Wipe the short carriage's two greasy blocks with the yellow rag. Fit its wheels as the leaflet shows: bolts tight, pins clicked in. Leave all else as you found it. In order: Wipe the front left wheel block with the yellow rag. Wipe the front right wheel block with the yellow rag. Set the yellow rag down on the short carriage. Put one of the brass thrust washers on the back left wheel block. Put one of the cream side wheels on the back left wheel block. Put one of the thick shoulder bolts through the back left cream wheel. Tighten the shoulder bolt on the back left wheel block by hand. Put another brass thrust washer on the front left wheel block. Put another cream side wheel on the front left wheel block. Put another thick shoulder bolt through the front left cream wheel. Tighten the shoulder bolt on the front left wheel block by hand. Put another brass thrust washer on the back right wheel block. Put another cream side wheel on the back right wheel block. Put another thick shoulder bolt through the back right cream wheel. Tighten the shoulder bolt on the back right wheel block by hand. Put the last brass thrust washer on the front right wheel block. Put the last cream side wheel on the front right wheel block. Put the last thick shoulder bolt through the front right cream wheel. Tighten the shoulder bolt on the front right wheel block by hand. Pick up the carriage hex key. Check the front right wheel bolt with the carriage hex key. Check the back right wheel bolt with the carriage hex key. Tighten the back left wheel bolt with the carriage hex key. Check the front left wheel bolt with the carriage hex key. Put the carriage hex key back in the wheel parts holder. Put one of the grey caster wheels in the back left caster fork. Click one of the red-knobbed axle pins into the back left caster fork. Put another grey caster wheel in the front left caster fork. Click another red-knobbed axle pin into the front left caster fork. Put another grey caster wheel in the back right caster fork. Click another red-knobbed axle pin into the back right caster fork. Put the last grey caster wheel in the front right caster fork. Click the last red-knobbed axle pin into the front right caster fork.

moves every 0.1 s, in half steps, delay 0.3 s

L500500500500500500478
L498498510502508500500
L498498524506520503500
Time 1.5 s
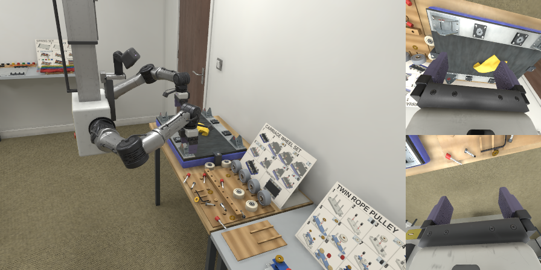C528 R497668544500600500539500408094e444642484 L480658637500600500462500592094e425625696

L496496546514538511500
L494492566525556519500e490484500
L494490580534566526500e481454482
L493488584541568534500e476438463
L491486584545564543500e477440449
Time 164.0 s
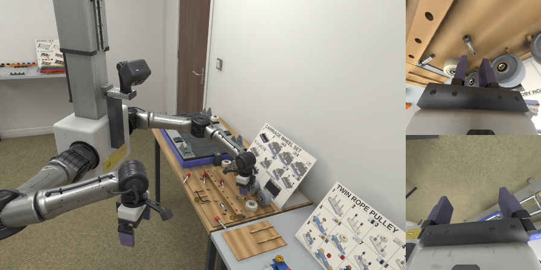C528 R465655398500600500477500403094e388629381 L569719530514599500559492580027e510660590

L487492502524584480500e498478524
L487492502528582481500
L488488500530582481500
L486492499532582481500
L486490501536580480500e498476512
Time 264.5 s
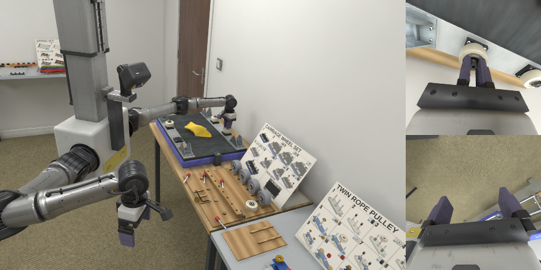C528 R465655398500600500477500403094e388630382 L557702677500600500450500587014e478660656

L498502502500620500500
L500502502500620500500e500494500
L500502502500618500500
L500502502500618500500
L500502502502620500500
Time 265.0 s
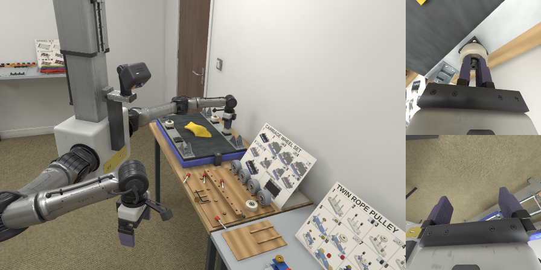C528 R465655398500600500477500403094e388630382 L557702676500600500557500582014e478660656

L499502504502620500500
L499502504500620500500
L499502504500614500500
L500502502500604500500e498494502
L502502502500574498500
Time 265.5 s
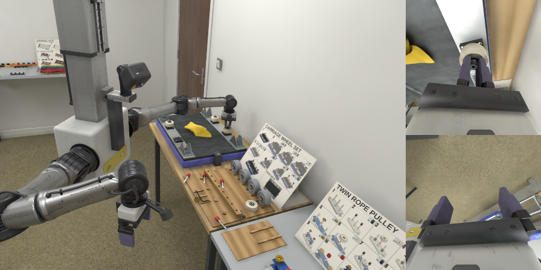C528 R465655398500600500477500403094e388630382 L557702676500600500599500486014e478659656

L502502502500534498500
hold
L502502502500500500500
hold
hold
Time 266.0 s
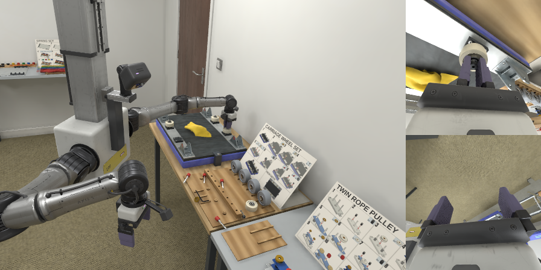C528 R465655398500600500477500403094e388630382 L557702676500600500569500428014e478659656

L500502502502500500510
L500502502502494500509
L500500500500462500500
L500500500500426498500
L502500500500400500500
L500500500500386500500
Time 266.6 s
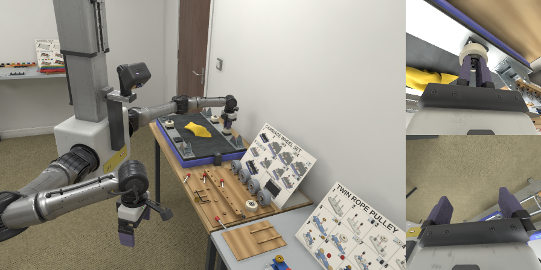C528 R465655398500600500477500403094e388630382 L557702676499600500570500428014e478659656

L500500498500382500500
L500500500500382500500e498496502
L500500500500380500500
L500500500500380500500
L500500500500380500500
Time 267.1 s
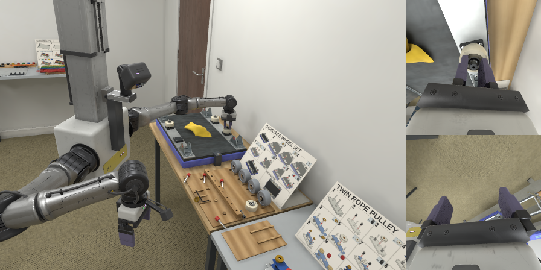C528 R465655398500600500477500403094e388630382 L557702676500600500600500500023e478660657

L500500500500380500500
L500500500500380500500e502498500
L500500500500380500500
L500500500500380500500
L500502502500382500500
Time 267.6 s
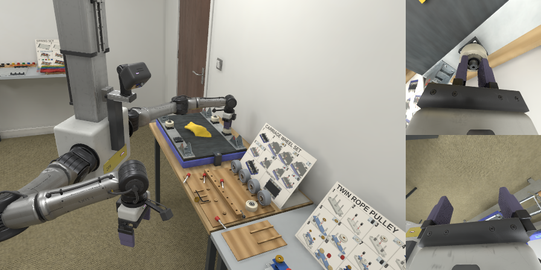C528 R465655398500600500477500403094e388630382 L557702676500600500534500594023e477660657

L500500500500382500500e502496500
L500500500500380500500
L500498500500380500500
L500500500500380500500
L500500500500380500500
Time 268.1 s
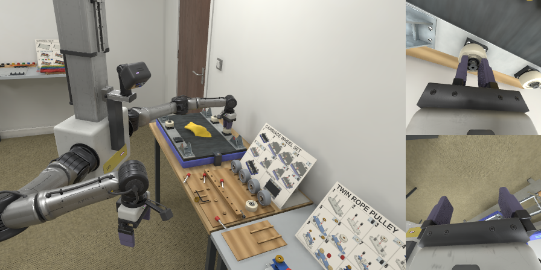C528 R465655398500600500477500403094e388630382 L557702677500600501439500579023e478659656

L500500500500380500500e500496500
L500500500500380500500
L500500500500382498500
L500500500500392498500
L500500500500408500500
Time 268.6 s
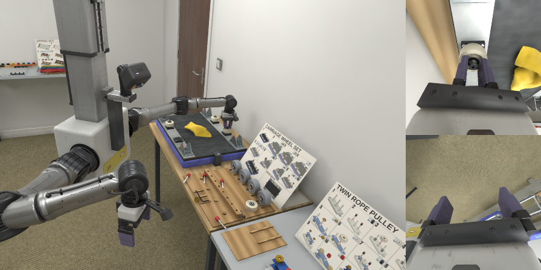C528 R465655398500600500477500403094e388630382 L557702676499600500405499469023e478660656

L500500500500446500500
L500500498500480500500
L500500500
hold
L500500500500500500477
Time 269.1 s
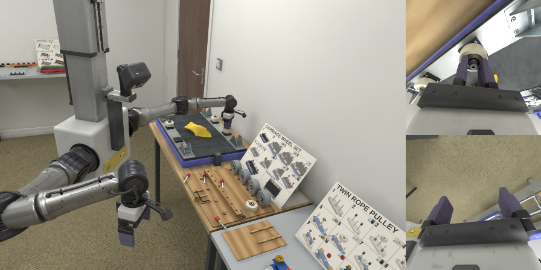C528 R465655398500600500477500403094e388630382 L557702676500600500462500407023e478660656

hold
hold
hold
hold
hold
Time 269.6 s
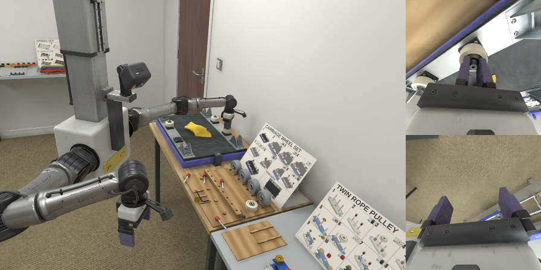C528 R465655398500600500477500403094e388630382 L557702676500600500464500407016e478660656

L500500500500508500500
L500500500500538500500
L500500500500572500500
L500500500500598500500e500492502
L500500500500612500500
L500500500500618500500
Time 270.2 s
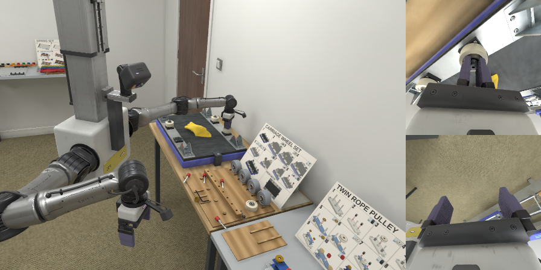C528 R465655398500600500477500403094e388630382 L557702676500600500459500409015e478660656

L500500500500620500500
L500500500500620500500
L500500500500620500500
L500500500500620500500e500492502
L500500500500620500500
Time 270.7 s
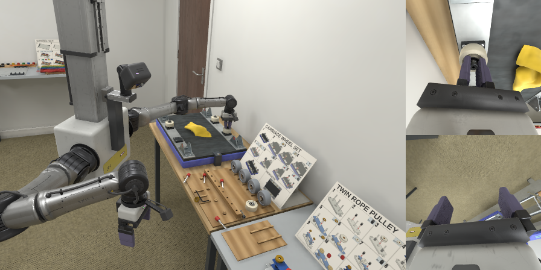C528 R465655398500600500477500403094e388630382 L557702677500600500402500483015e478660656

L498500500500618500500
L498500500500618500500
L498500500500620500500
L498500500500620500500
L498500500500620500500
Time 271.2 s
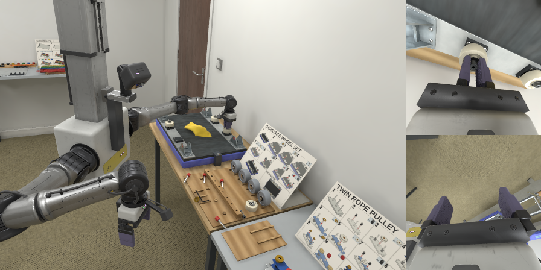C528 R465655398500600500477500403094e388630382 L557702677500600500450500587015e478659657

L498500500500620500500e504494501
L498500500500620500500
L500500500500618500500
L500500500502620500500
L500500500502620500500
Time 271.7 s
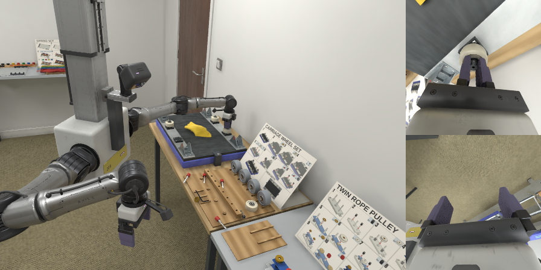C528 R465655398500600500477500403094e388630382 L557702676501600500557500582015e478659657

L500500500500620500500
L500500500500618500500
L500500500500608500500e500494502
L500500500500592500500
L500500500500556500500
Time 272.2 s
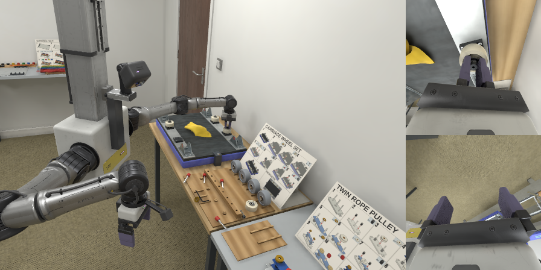C528 R465655398500600500477500403094e388630381 L557702676500600500599500485015e478660656

L500500500500520500500
hold
hold
L500500500500500500510
L500500500500500500508
